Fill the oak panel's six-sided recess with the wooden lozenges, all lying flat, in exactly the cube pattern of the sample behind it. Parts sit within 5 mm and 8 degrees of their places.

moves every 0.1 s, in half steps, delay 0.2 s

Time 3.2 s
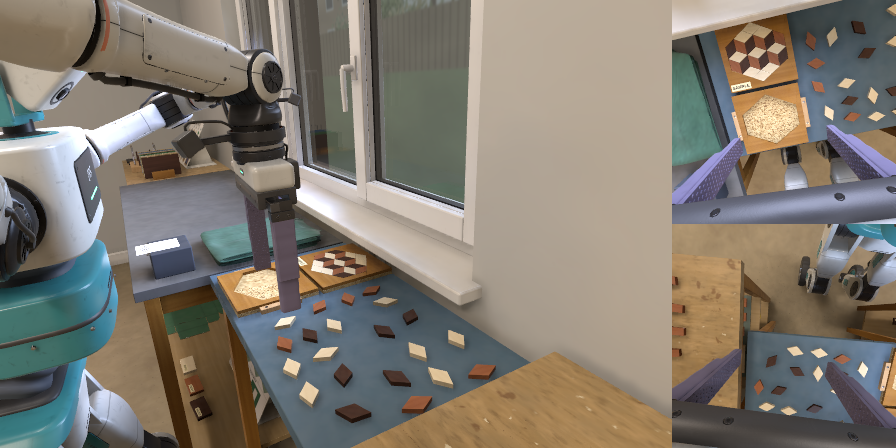C519 R476567382500600500460500592128e437485320 L457563489500600500540500408128e396514529

hold
B501500505
B504500518
B508500534
R501500504 L499502504 B511501549
B513501559
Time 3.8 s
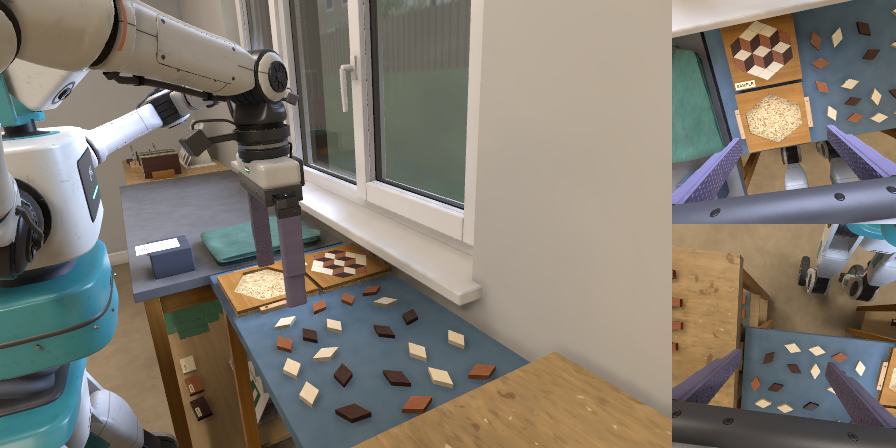C519 R478567386500600500456500590128e439485322 L455563493500600500543500410128e394514530

B515501564
B515501564
B513500559
B511500549
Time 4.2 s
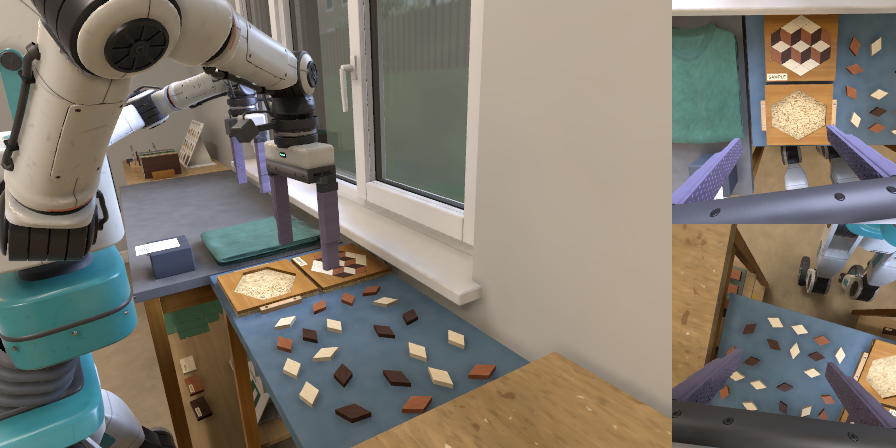C519 R486567412500600500441500580128e459485339 L443563512500600500559500419128e378514537

B508500536
B504500519
hold
R500500496 L502498497
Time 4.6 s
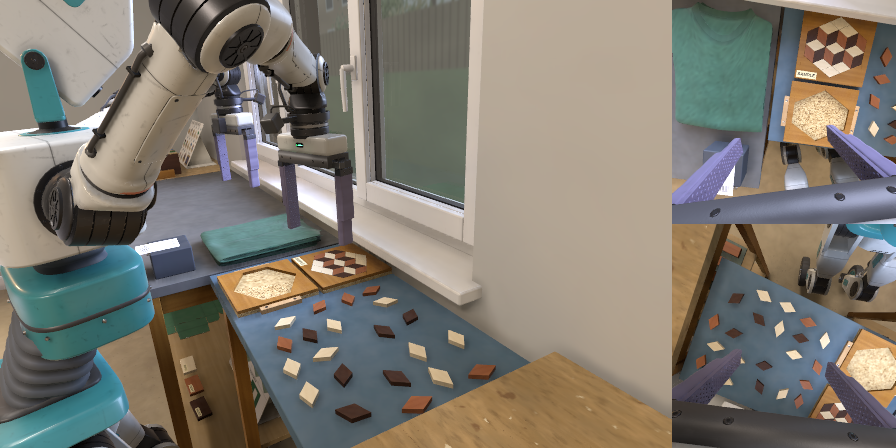C519 R488567431500600500430500572128e473485358 L433563525500600500570500428128e363514541

hold
hold
hold
hold
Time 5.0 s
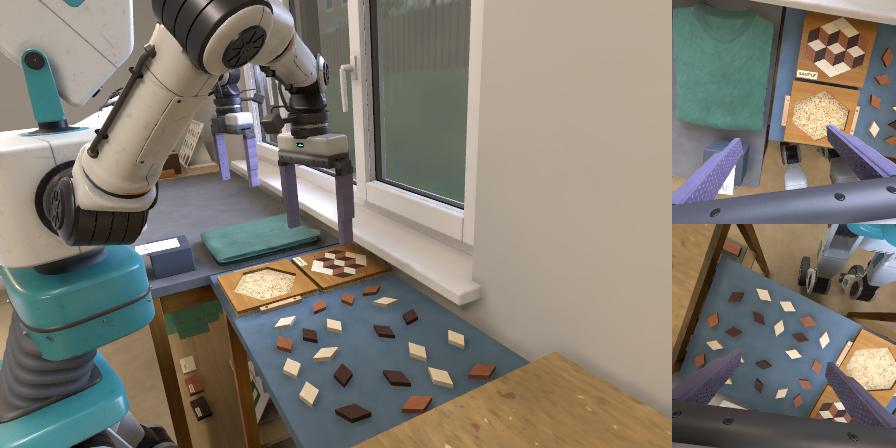C519 R489567430500600500430500572128e474485358 L433563524500600500570500428128e362514540

hold
L480496509
L456490522e454488509
L433482536e430478511
L417478543
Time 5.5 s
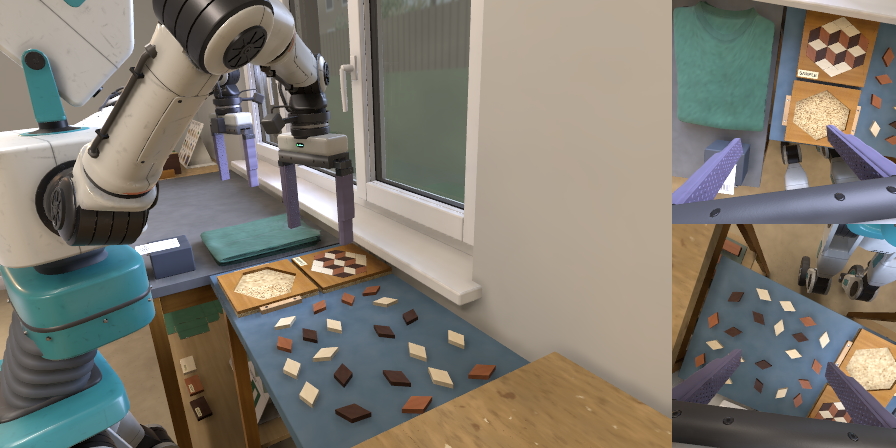C519 R489567430500600500430500571128e474485358 L432562525500600500570500428128e361514541

L409476545
L408478546e409494503
L408478546e411492496
L409476545e420504496
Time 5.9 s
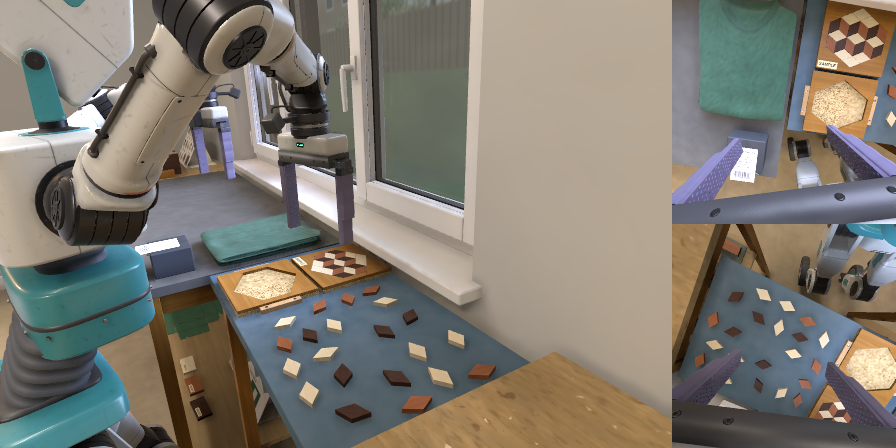C519 R488567431500600500430500571128e474485358 L414558534501600500570500428128e343512544

L409476545e424506490
L412478544e427502485
L427482535
L449488525
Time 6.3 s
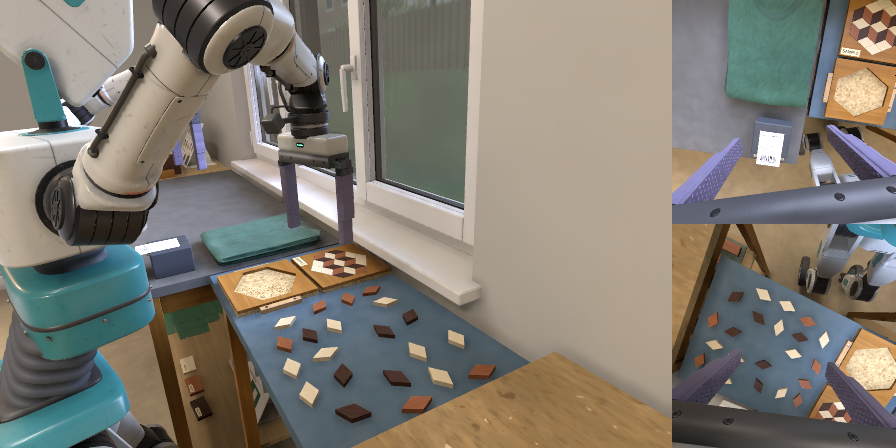C519 R488567431500600500430500572128e474485358 L394553544501600500570499428128e323512542

L474494515
hold
hold
hold
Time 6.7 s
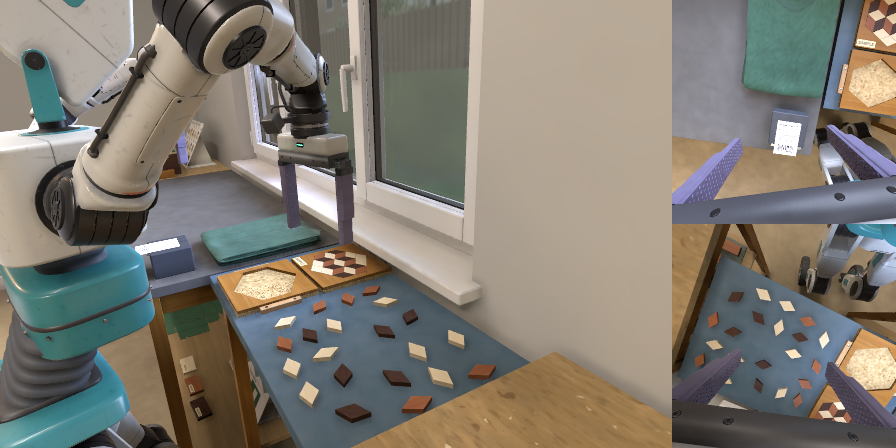C519 R488567431500600500430500571128e474485358 L382550550501600500570499428128e314514541

hold
R501500498
R506496494501504498500
R512494491503508499500
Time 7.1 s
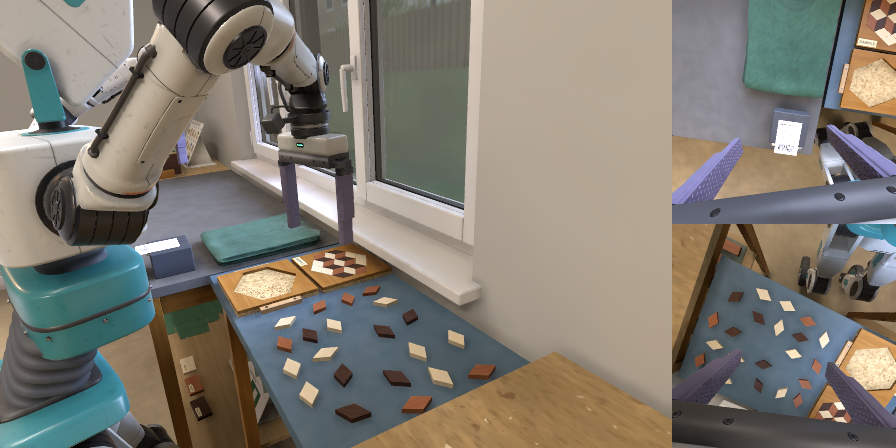C519 R489567431500600500430500571128e474485358 L382550550500600500570500428128e314514541

R517492487506510499500
R522490480506514499500
R525488475507518500500
R528486473510522499500
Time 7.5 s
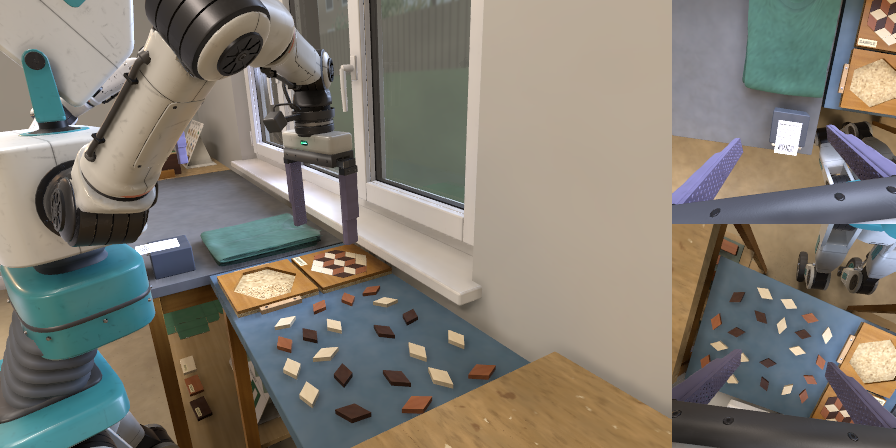C519 R492566428501600503435498576128e474486355 L382550550500600500570500428128e314514541

R530488471510524499500
R531492470512524500500
R530494467513526501500
R527498467514528504500
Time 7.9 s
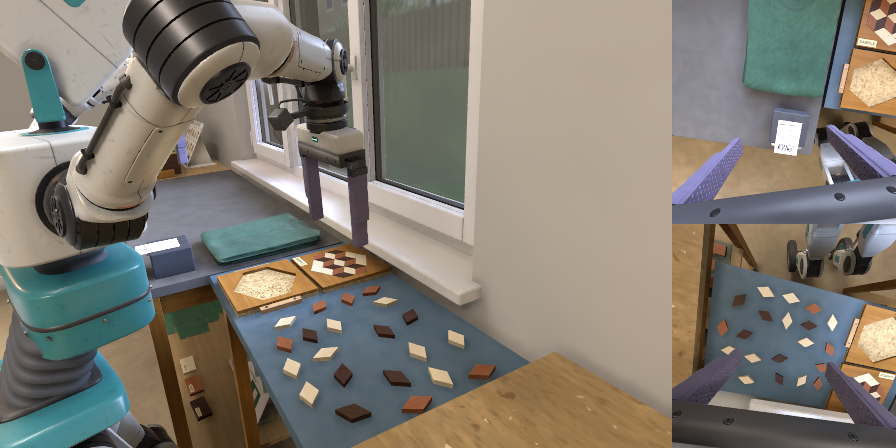C519 R498563422502599510449492586128e472492345 L382550550500600500570500428128e314514541

R524502473513528506500
R522508476515526507500e503564462
R517512484515524509500e508576465
R513518494514522511500e514576478
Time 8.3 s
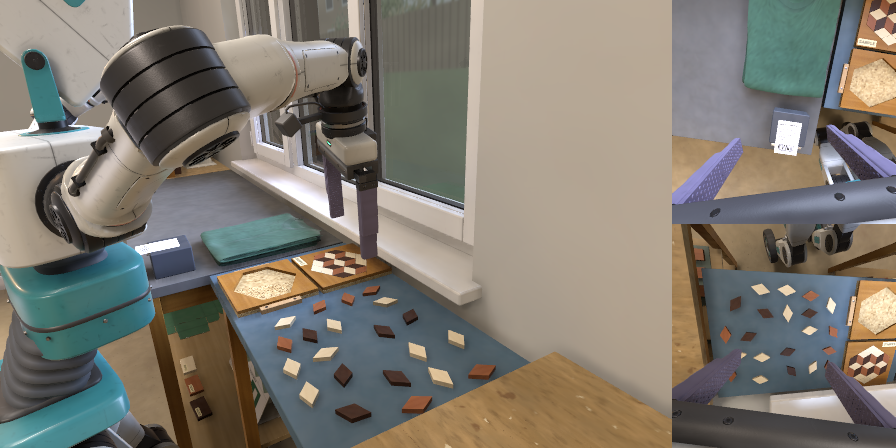C519 R504563415502598522468480593128e471503334 L382550550500600500570500428128e314514541

R510522506514520511500e516576486
R506522518515518514500e521580496
R498522529512514515500e529580511
R491522541510508514500e532578524
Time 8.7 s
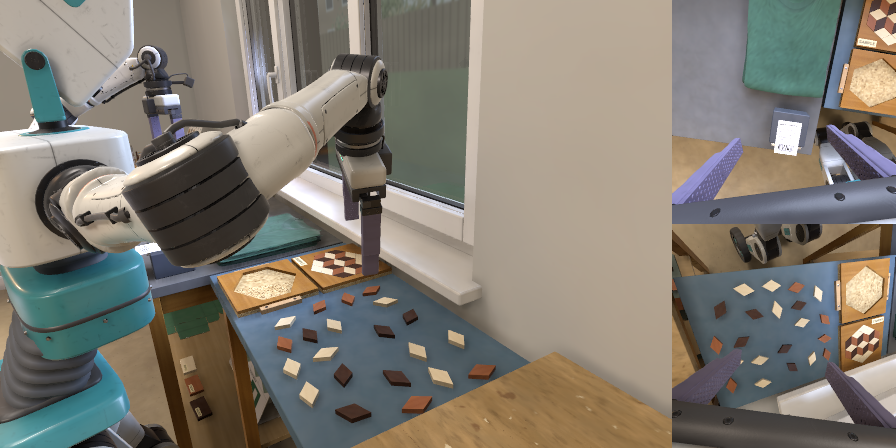C519 R506567415498594534486466593128e474520328 L382550550500600500570500428128e314514541

R485522552509502515500e536572536 Le498502499
R476520558507496516500e541560549
R466514566503490514500e543546560
R459514566500486512500e542536568
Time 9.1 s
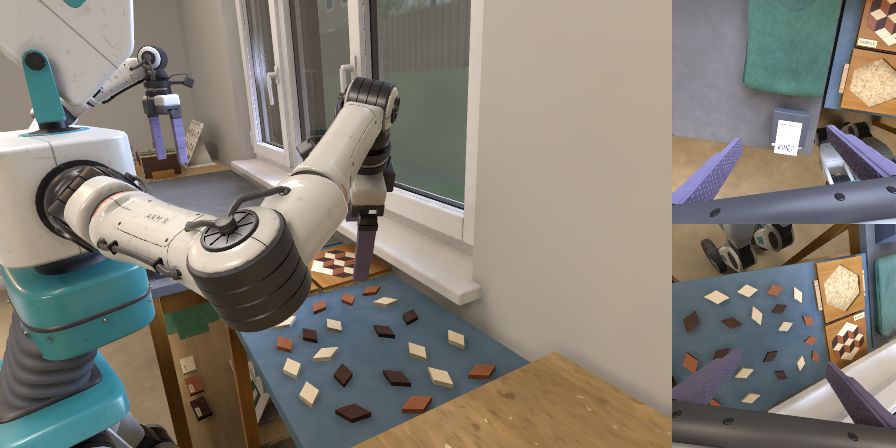C519 R504572425488590541495458591128e480537333 L382550550500600500570500428128e314514541

R457508565496482510500e540524569
R454504563494482506500e538506575
R456498560490482501500e534500575
R457494554489480498500e531488580
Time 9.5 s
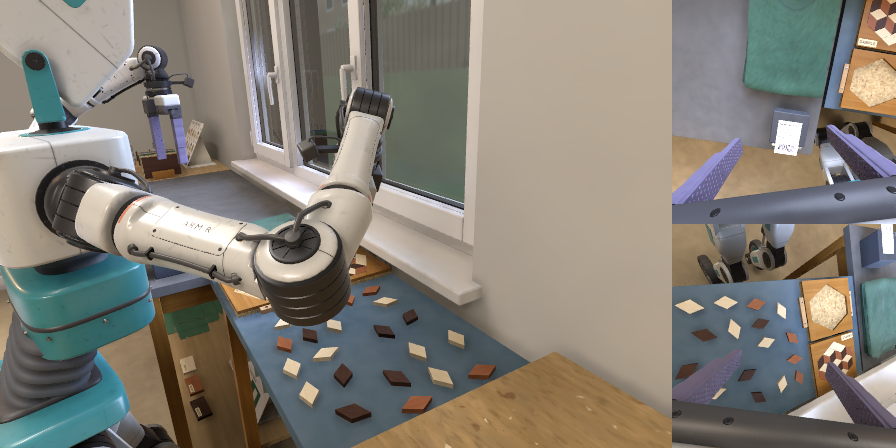C519 R495574440476589538488459590128e490546347 L382550550500600500570500428128e314514541

R461492549488480493500e525478570
R465492542487482490500e520470566
R469488535486484489500e516464566
R475488529485486486500e512462561
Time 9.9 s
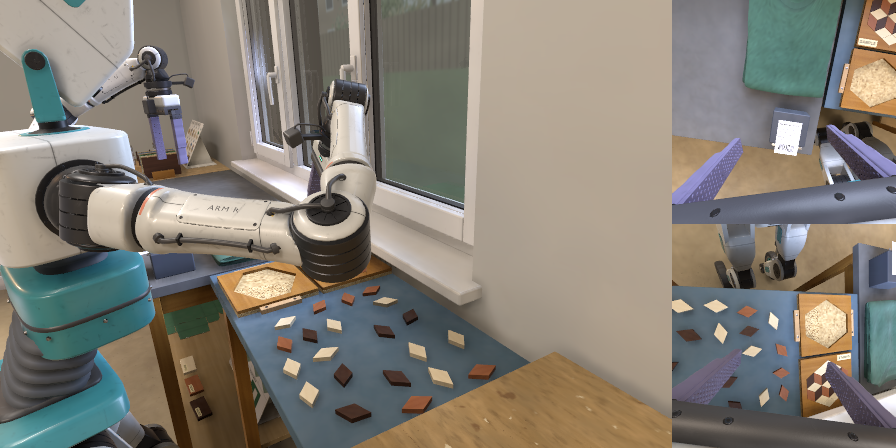C519 R486573452475593525473468591128e497543365 L382550550500600500570500428128e314514541

R481488523486488484500e505462557
R484488518487490483500e502460546
R489488514489492484500e498456541
R493488512489494484500e497462536
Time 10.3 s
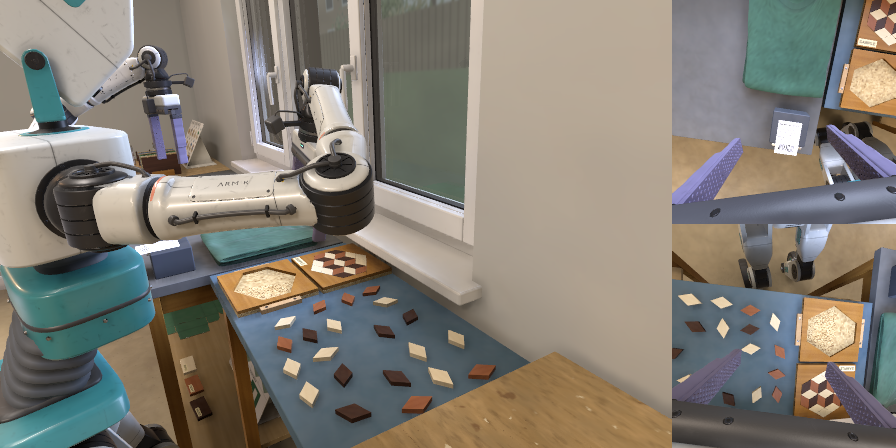C519 R480570458483598512461482590128e499535379 L382550550500600500570500428128e314513541

R495490509491496485500e495468535
R499490506493498489500e494468525
R500492504494498491500e495474516
R501494503495498492500
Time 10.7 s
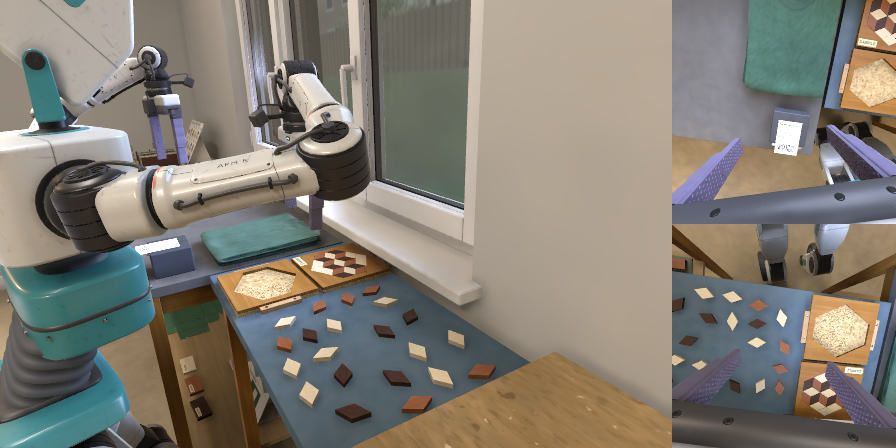C519 R479568460495600503456495590128e499526388 L382550550500600500570500428128e314513541

R499496502
R499498502499500497500
hold
R500500500
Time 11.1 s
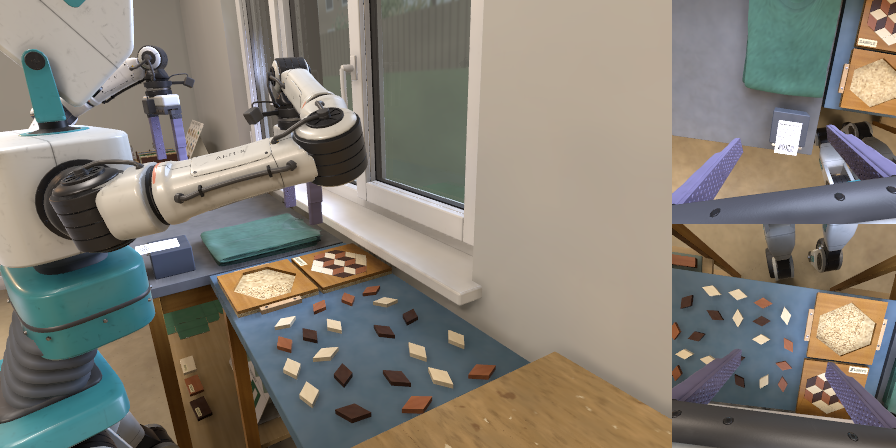C519 R479567460500600500455500589128e498522391 L382550550500600500570500428128e314514541

hold
R500500500500500500460
R507506493500504500460e500496488
R516516482499510502460e501492468
R532528468501518503500e502502454
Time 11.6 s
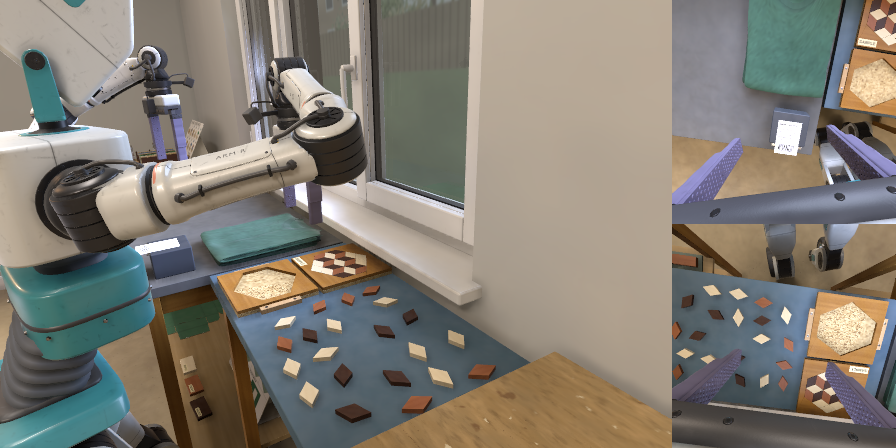C519 R479567460500600500455500589128e498522391 L382550550500600500570500428128e314514541

R546542456502522501460e504518437
R555552445500524500460
R560554441500526500473
R561556439500528500500
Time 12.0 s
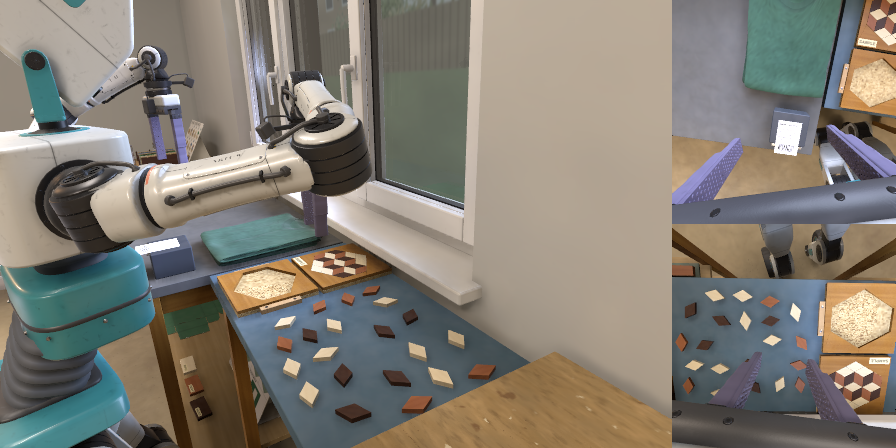C519 R487574452499600500468499595057e498523381 L382550550500600500570500428128e314514541

R563556440498526499500
R563556440498526499500
R561558439500526500500
R561556439501526498500
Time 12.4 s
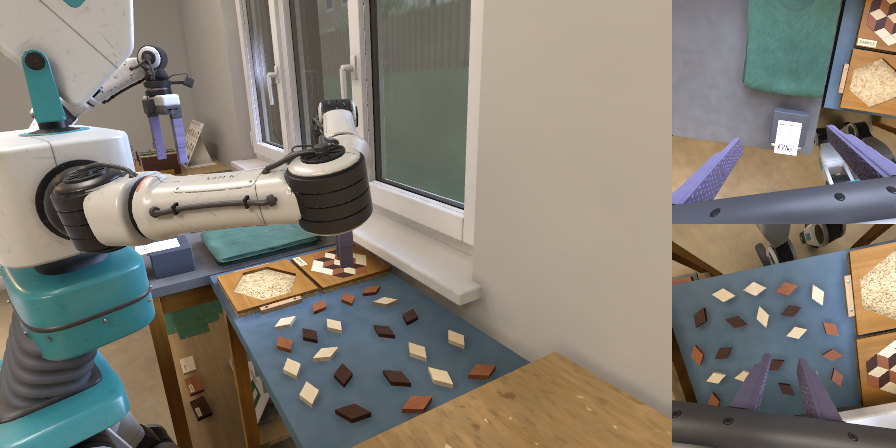C519 R501587439499600500488500599040e497530366 L382550550500600500570500428128e314514541

R561556439499526497500
R563556440498526499500
R563556440500526500500
R561556439500526500500
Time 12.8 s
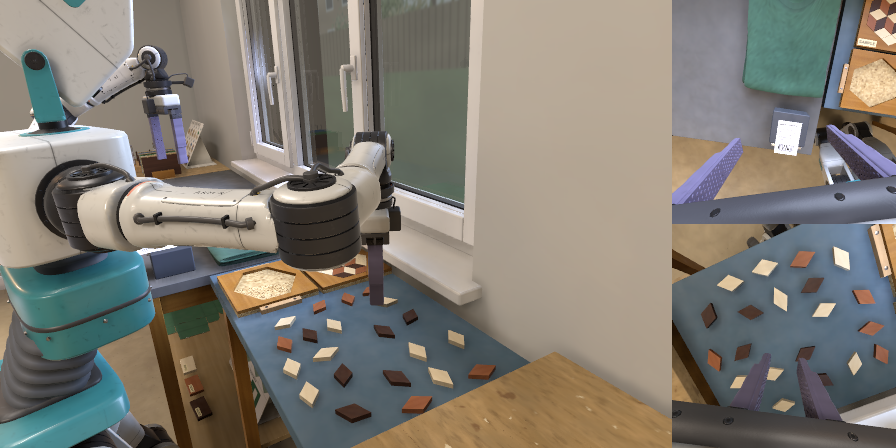C519 R515600425500600500509500600040e494535354 L382550550500600500570500428128e314514541

R561556439501526498500
R559554442501526498500
R554550447498526499500
R545540457498522499500
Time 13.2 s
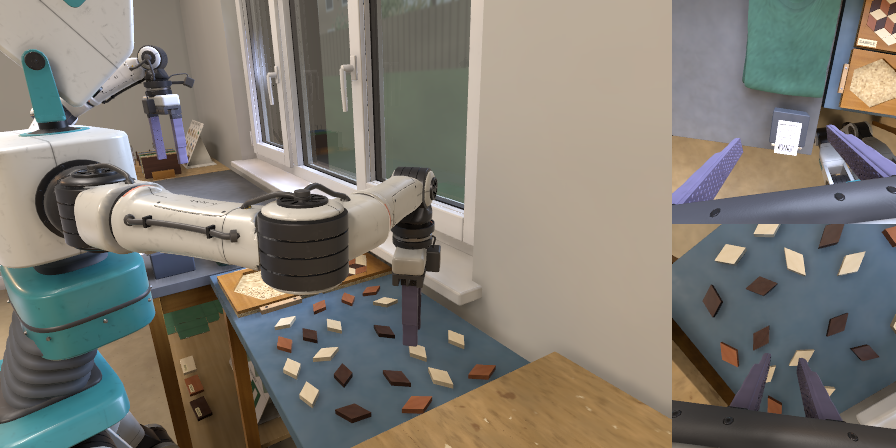C519 R528612412499600501529500596040e490538348 L382550550500600500570500428128e314514541

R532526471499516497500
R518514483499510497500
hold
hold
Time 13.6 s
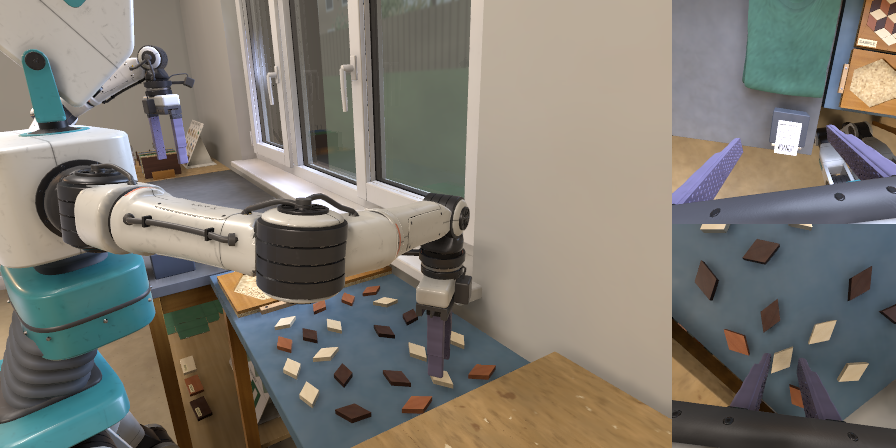C519 R537620403499600500543500590040e490540346 L382550550500600500570500428128e314514541

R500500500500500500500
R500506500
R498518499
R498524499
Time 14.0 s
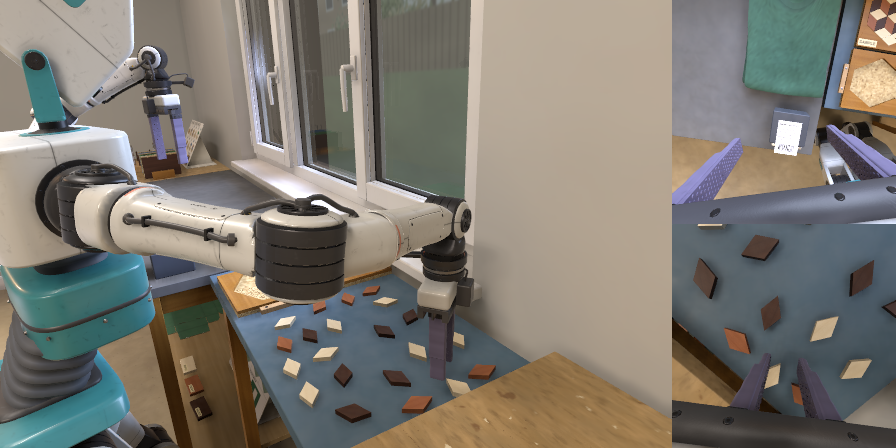C519 R537621403500600500544500590040e490540346 L382550550500600500570500428128e314514541

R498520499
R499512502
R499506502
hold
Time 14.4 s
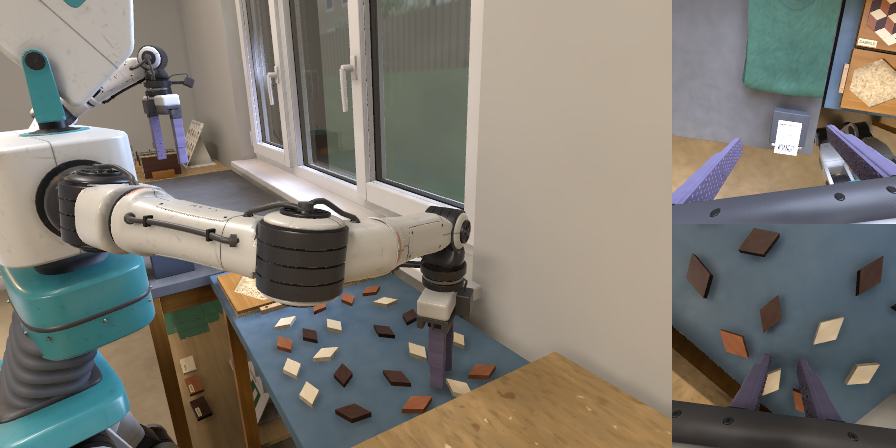C519 R537625403500600500544500590040e490541347 L382550550500600500570500428128e314514541

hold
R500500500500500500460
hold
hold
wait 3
